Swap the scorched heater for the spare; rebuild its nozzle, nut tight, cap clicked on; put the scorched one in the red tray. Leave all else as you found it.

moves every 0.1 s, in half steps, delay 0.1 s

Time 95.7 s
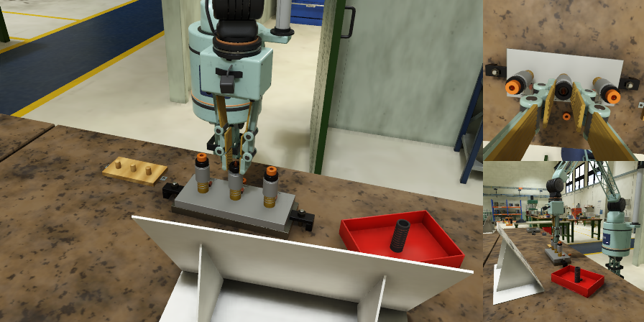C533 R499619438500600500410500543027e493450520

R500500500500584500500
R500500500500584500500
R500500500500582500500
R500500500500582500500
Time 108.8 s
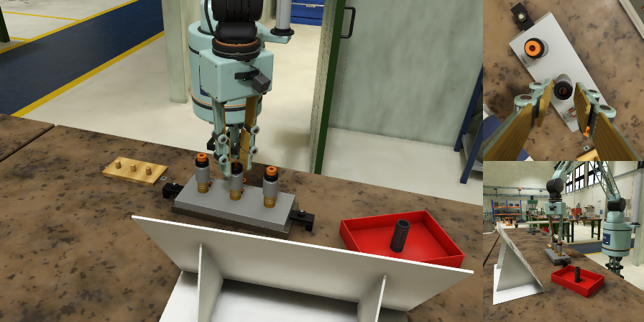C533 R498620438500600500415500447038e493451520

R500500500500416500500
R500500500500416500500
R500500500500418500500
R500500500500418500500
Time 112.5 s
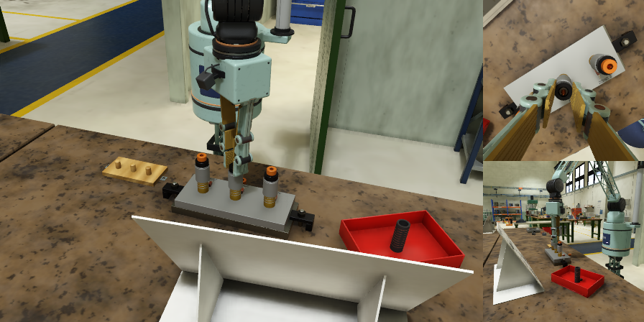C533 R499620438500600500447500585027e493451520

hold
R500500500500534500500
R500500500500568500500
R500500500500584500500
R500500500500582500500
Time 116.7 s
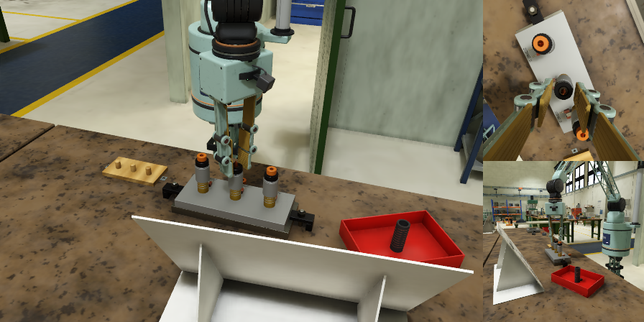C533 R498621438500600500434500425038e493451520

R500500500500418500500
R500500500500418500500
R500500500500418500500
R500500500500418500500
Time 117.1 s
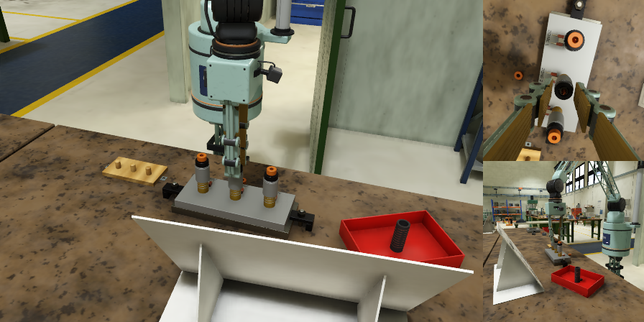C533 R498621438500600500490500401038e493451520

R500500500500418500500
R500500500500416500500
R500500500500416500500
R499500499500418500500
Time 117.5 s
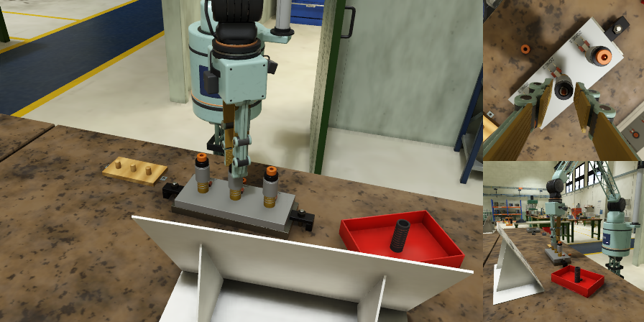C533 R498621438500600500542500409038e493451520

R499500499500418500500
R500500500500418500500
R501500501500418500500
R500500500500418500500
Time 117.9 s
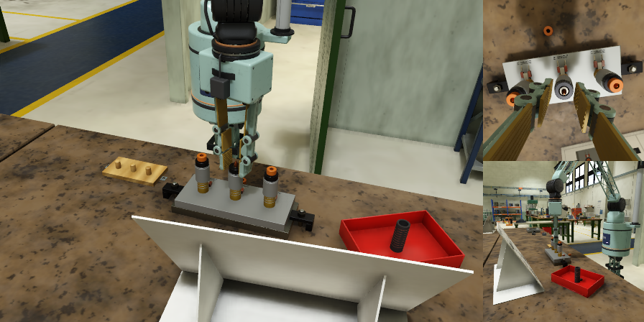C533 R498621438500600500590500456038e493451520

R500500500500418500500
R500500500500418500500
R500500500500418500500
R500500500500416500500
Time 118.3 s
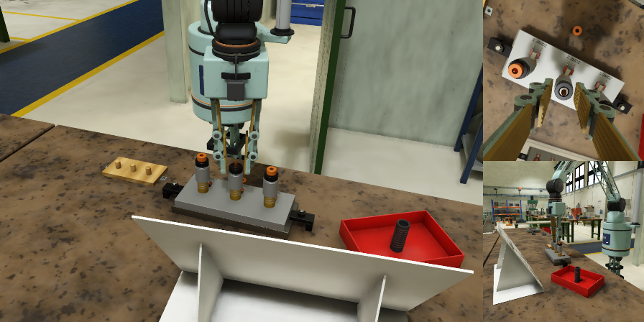C533 R498620438500600500599500515038e493451520

R500500500500416500500
R500500500500418500500
R500500500500418500500
R500500500500418500500
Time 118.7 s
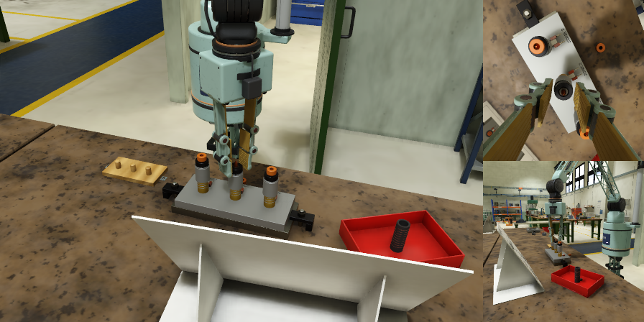C533 R498620438500600500572500569038e493451520

R500500500500418500500
R500500500500418500500
R500500500500418500500
R500500500500418500500
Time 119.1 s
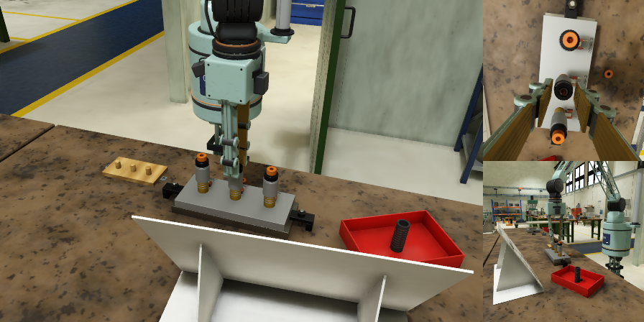C533 R498620438500600500527500596038e493451520

R500500500500418500500
R500500500500420500500
R500500500500434500500
R500500500500454500479
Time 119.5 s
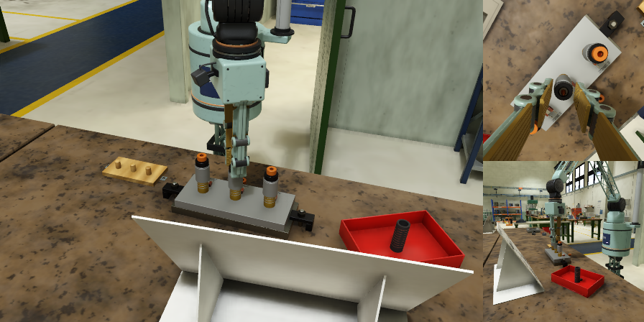C533 R498620438500600500467500595038e493451520

R500500500500476500500
hold
hold
R500500500500500500500
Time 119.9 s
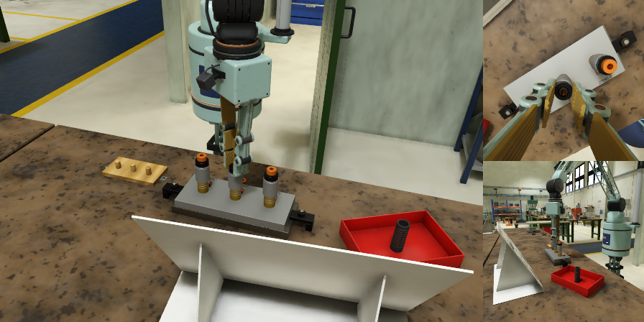C533 R499620438500600500447500585027e493451520

hold
hold
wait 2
R500500500500534500500
R500500500500570500500
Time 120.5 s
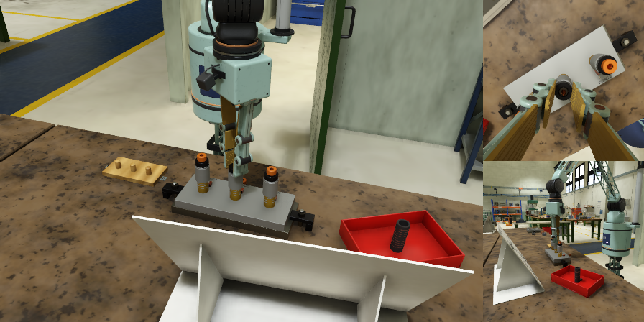C533 R499620438500600500455500589027e493451520

R500500500500586500500
R500500500500584500500
R500500500500584500500
R500500500500584500500
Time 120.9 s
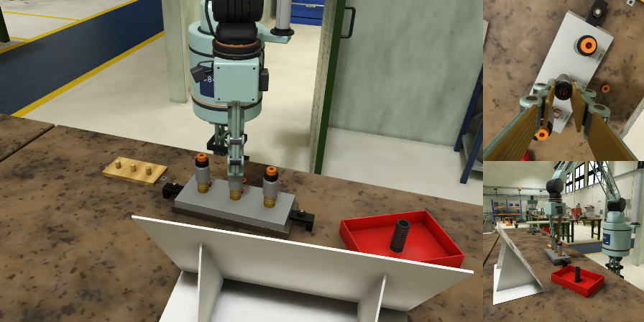C533 R499621438500600500515500599027e493451520

R500500500500584500500
R500500500500584500500
R500500500500584500500
R500500500500584500500
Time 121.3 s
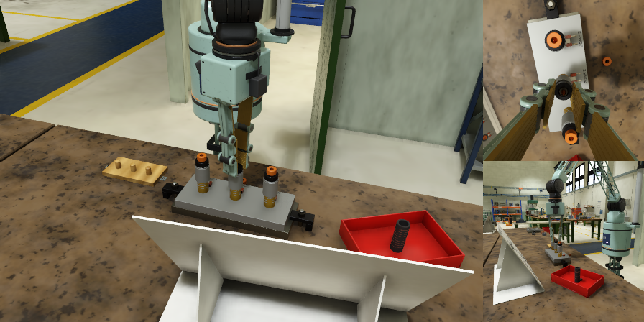C533 R499621438500600500564500577027e493451520

R500500500500584500500
R500500500500584500500
R500500500500584500500
R500500500500586500500
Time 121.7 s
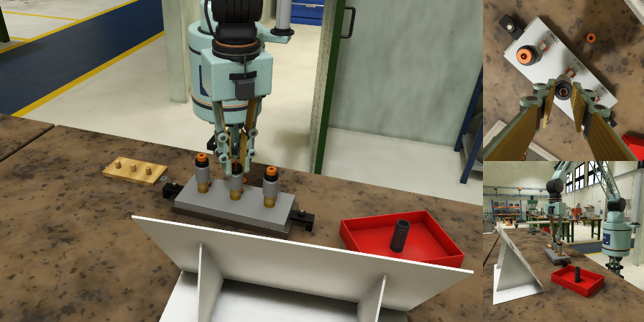C533 R499621438500600500599500517027e493451520

R499500499500586500500
R499500499500584500500
R499500499500584500500
R499500499500584500500
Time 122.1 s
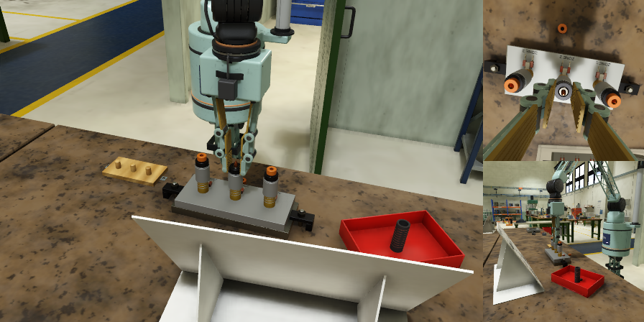C533 R499621438500600500590500456027e493451520

R499500499500584500500
R499500499500584500500
R499500499500584500500
R499500499501584501500
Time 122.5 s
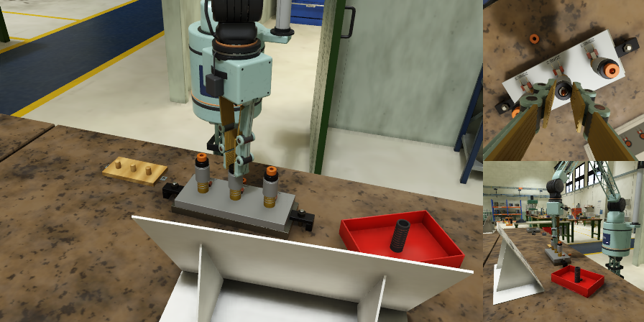C533 R499621438500600500548500412027e493451520

R499500499501584501500
R499500499500586500500
R499500499500586500500
R499500499500584500500
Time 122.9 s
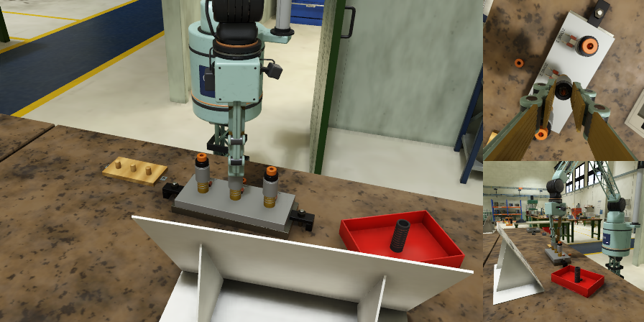C533 R499621438500600500494500400027e493451520

R497500500500584500500
R497500500500584500500
R497500500500586500500
R500500500500582500500
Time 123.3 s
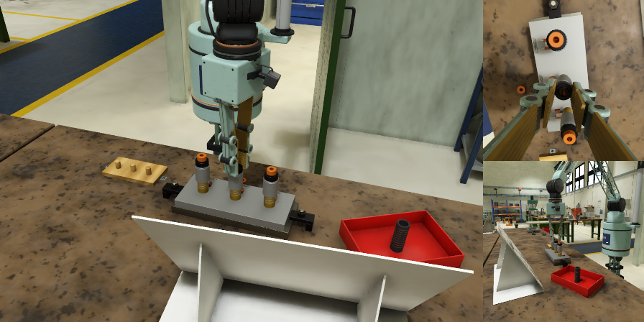C533 R499621438500600500433500426028e493451520

R500500500500560500500
R499500499500532500500
R499500499500514500500
hold
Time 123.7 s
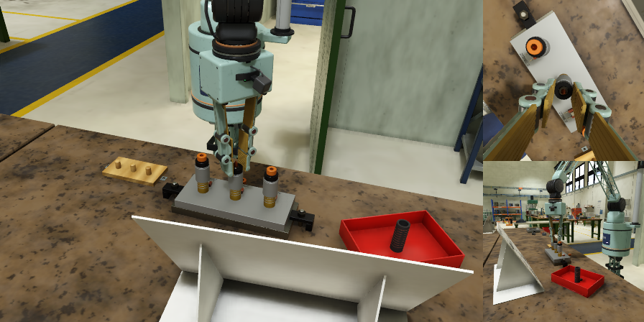C533 R498621438500600500415500448029e493451520

hold
R499500499500500500515
hold
hold
hold
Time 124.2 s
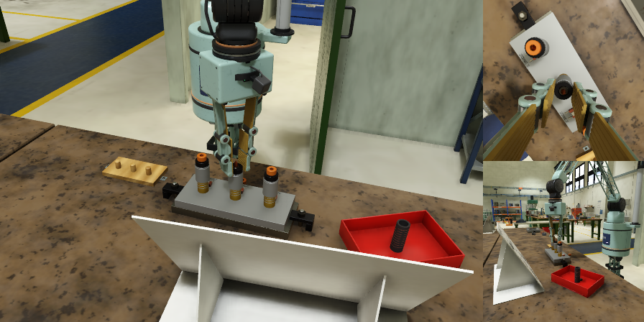C533 R498621438500600500415500448042e493451520

hold
hold
R501496501
R501482501
R501462501
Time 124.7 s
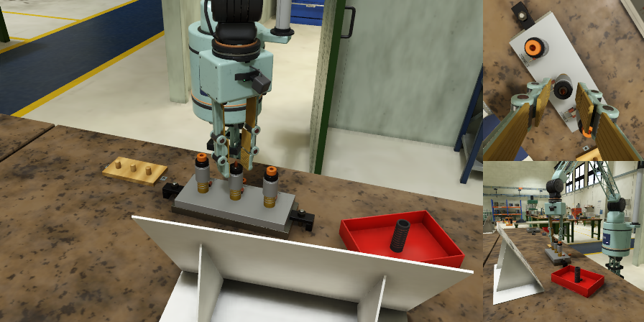C533 R498619438500600500415500448044e493450520

R500446506500500500497
R502444516500500500497
R506464540
R509492562
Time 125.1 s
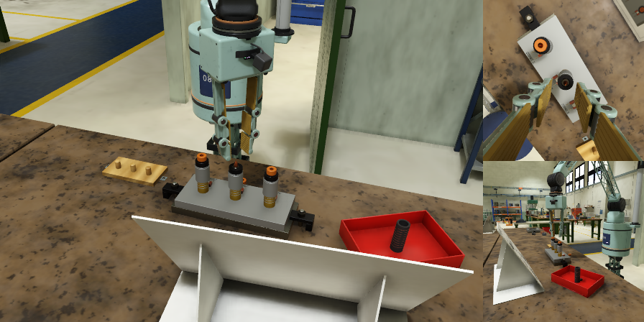C533 R499610441500600499415500448041e493445525

R512528579
R511554583
R511578575
R509588562
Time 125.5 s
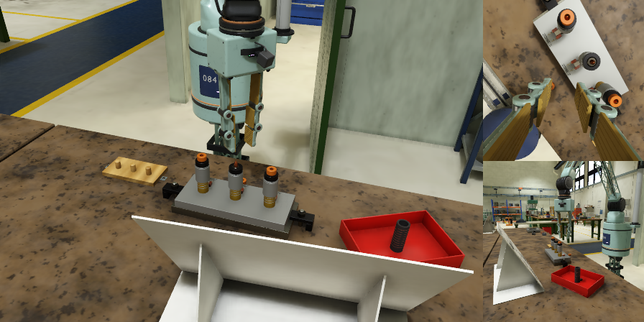C533 R501619458500600499415499448041e495441530

R508594544
R505592530
R500574517
R499548507
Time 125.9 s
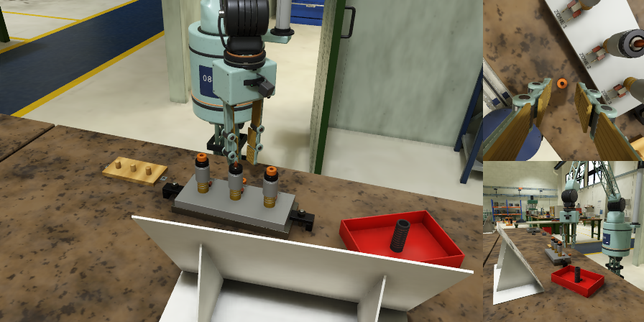C533 R503638465500600500415500448041e497449521

R500522503
hold
hold
hold
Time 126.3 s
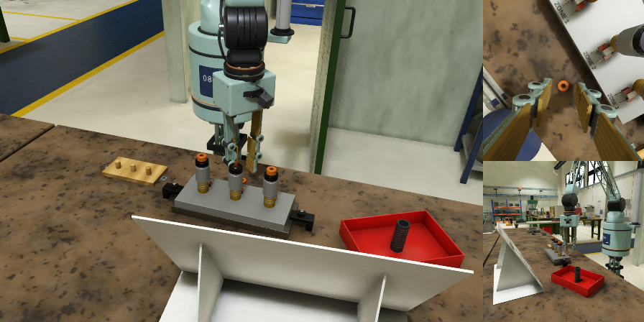C533 R503641466500600500415500448041e497451520

R500518500
R500534500
R500542500
R500532500
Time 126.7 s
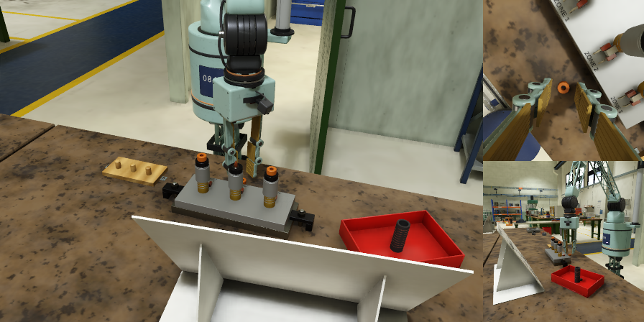C533 R503646466500600501415500448041e497455516

R500518500
hold
hold
R499500501500500500460
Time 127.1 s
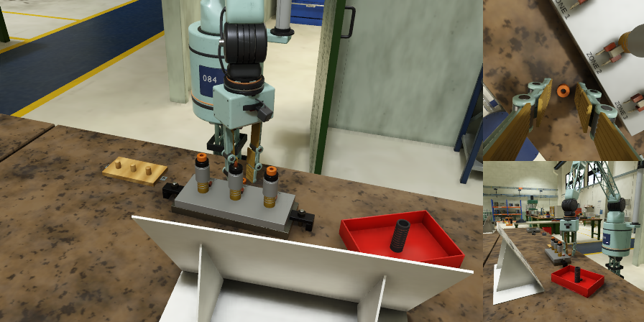C533 R503649466500600500415500448041e498457515

hold
hold
hold
hold
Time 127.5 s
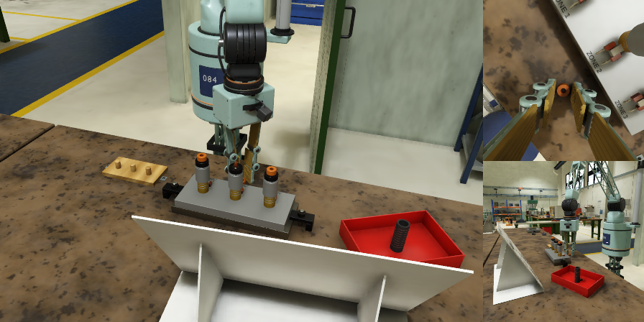C533 R502649466500600500415500448021e497457515

hold
hold
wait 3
R500482500
R501458499
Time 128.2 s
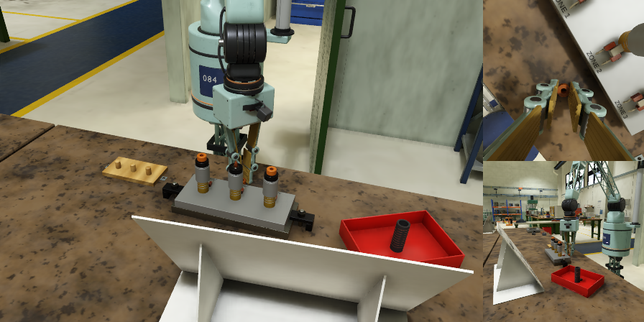C533 R502649466500600500415500448019e497456516

R500428497
R498408490
R497394480
R495392468
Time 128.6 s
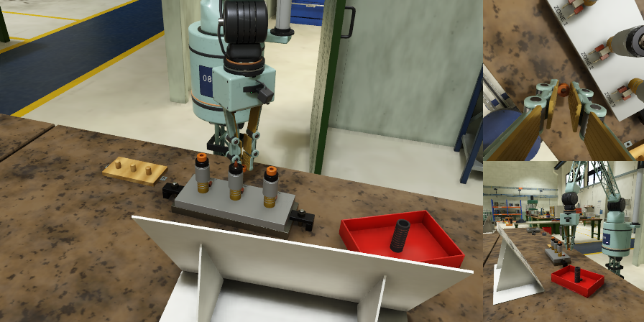C533 R502632464500600499415500448019e496444526

R492404445
R489416428
R486442411
R486468405
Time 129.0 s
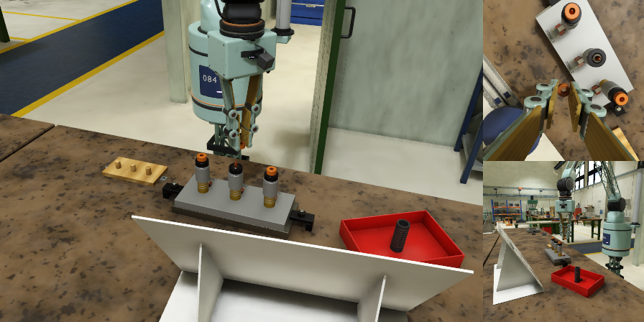C533 R500613453500600501415501448019e494441530

R491496421
R495512448
R497514475
hold
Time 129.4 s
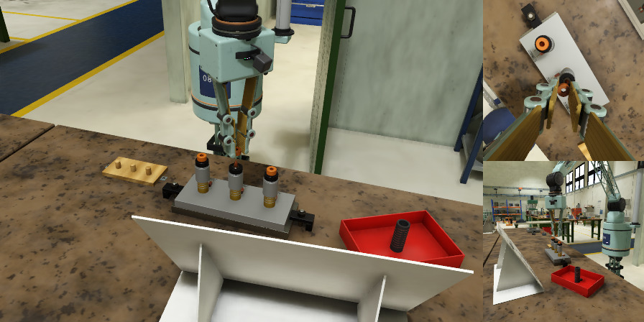C533 R499612439500600502415501448019e493447524

hold
hold
R500512500
R500522500
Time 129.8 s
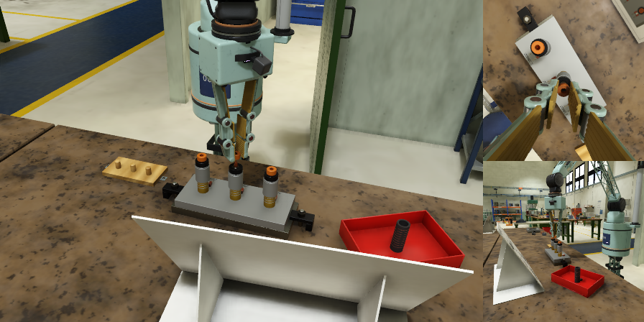C533 R498612438500600500415500448019e493447524

R500528500
R500526500
R500522500
R500520500
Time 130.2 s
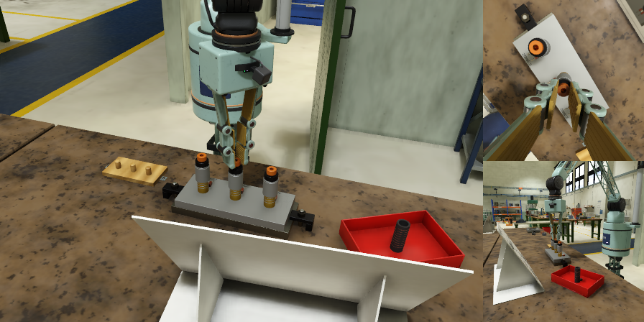C533 R498617438500600500415500448019e493449521

R500516500
hold
hold
R499506501
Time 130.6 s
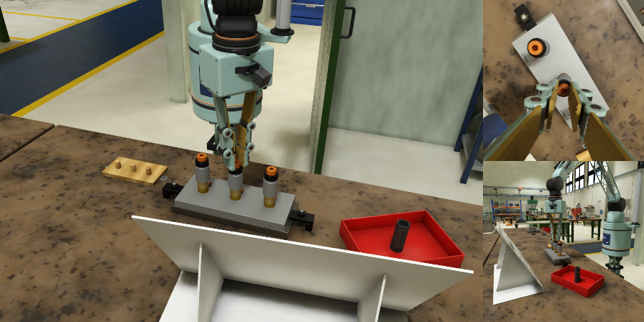C533 R499618438500600500415500448019e493449521

R499498501
R500496500
hold
hold
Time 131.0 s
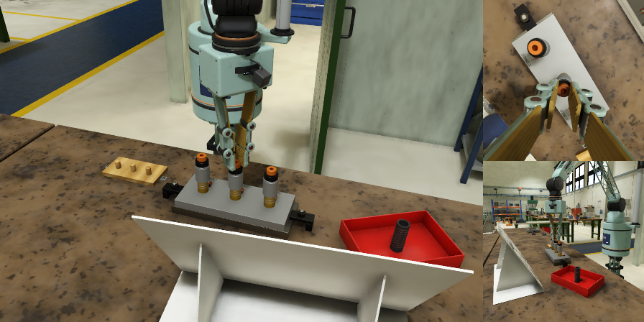C533 R499618438500600500415500448019e493449521

R499496501500500500523
hold
hold
hold
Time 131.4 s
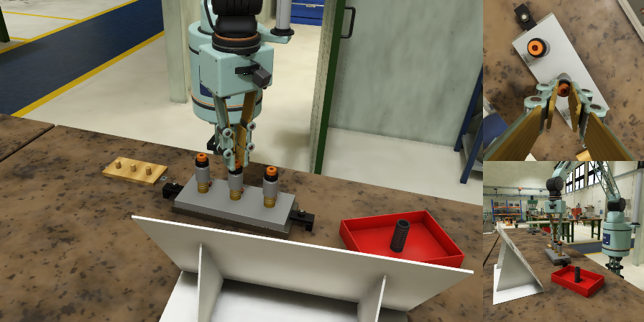C533 R499618438500600500415500448019e493449521

hold
hold
R501500499
hold
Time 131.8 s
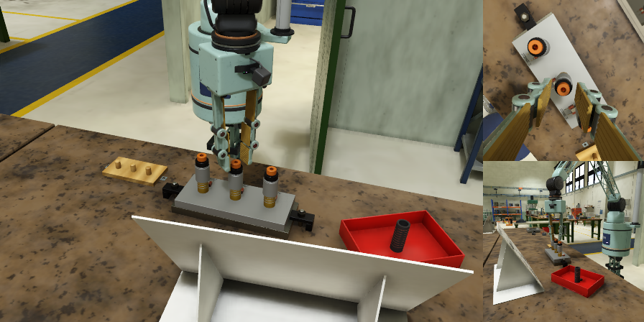C533 R498617438500600500415500448042e493449522

R500490500
R500470500
R500440500500500500538
R500414500
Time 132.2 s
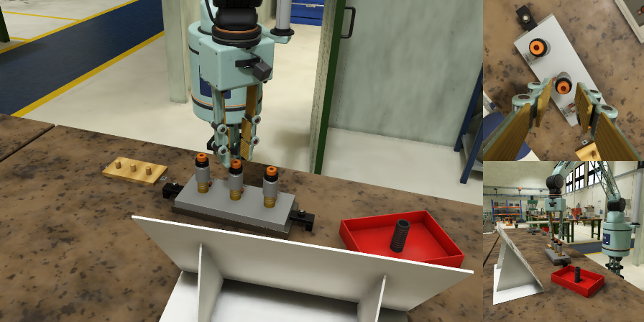C533 R498611438500600500415500448042e493446525

R500398500500500500500
R500392500
R500406500
R500432500
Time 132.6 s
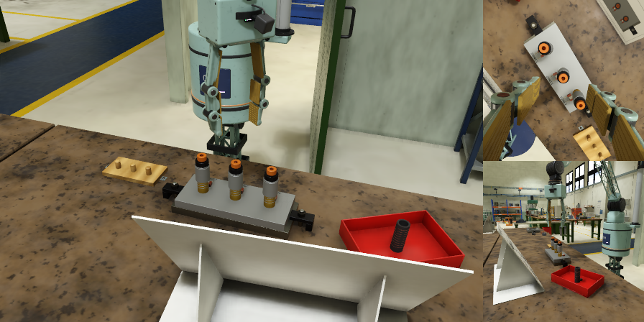C533 R498589438500600499415500448080e492436535

R500462500
hold
hold
hold
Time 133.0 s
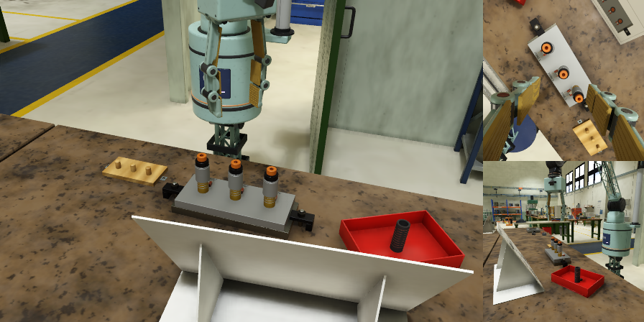C533 R498585439500600500415500448080e492435537

R499500499
hold
hold
hold
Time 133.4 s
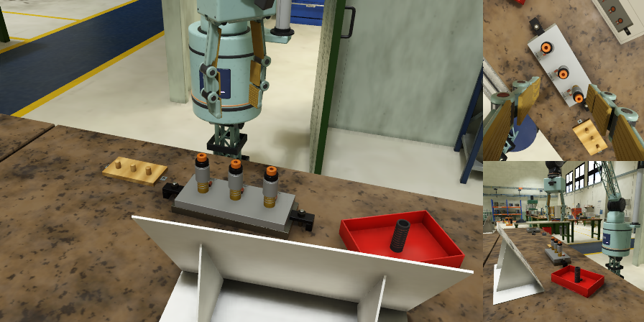C533 R498585438500600500415500448080e492435537

hold
hold
hold
hold
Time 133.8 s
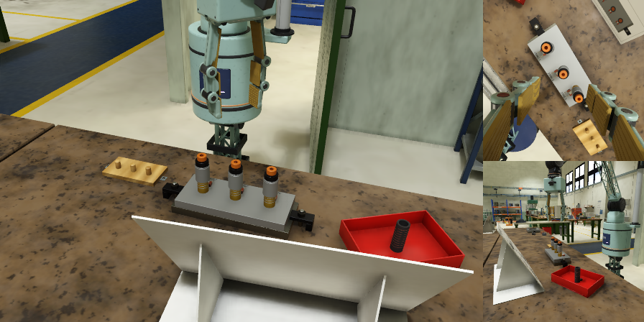C533 R498585438500600500415500448080e492435537

hold
hold
hold
hold
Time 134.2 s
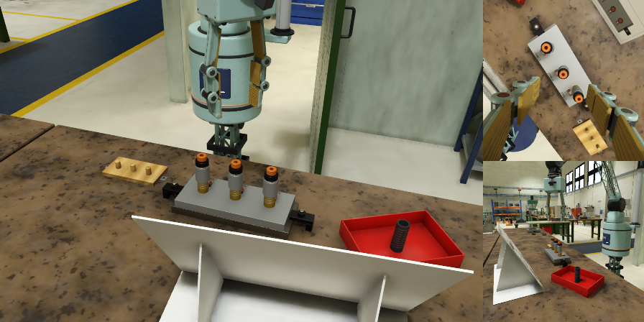C533 R498585438500600500415500448080e492435537

done
